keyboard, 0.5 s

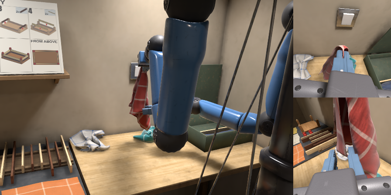R 14 348 1066, -98 17 9, 9 -1 100, 26. L 4 154 1063, -18 47 86, 98 0 20, 2. Base. Camera 549, 1 26 97, 100 -5 0

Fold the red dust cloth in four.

R> a5 f1 L> x2
